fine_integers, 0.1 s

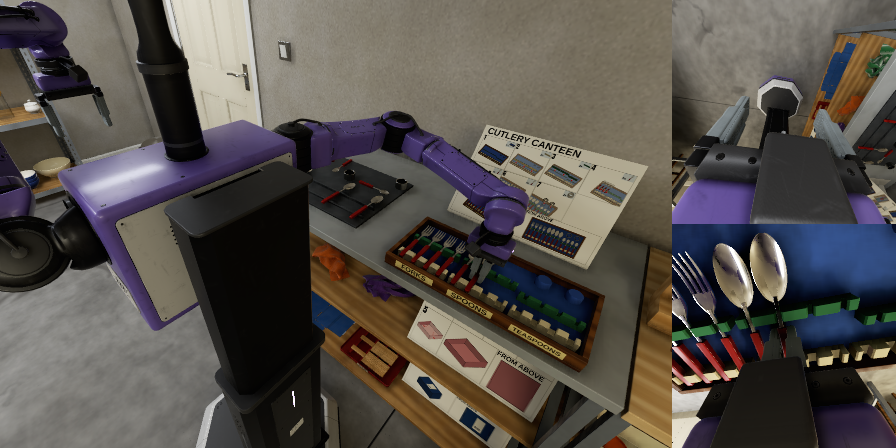R -357 -474 895, 0 1 -100, -100 -1 0, 11. L 523 39 1182, 0 0 -100, 0 -100 0, 94. Base. Camera -465 210 1486, 52 -60 -60, -74 -67 3
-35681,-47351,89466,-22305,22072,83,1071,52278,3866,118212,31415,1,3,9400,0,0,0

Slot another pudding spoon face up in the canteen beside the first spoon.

-35681,-47355,89450,-22243,22009,60,2471,52281,3860,118211,31414,1,3,9400,-19,-3,-2
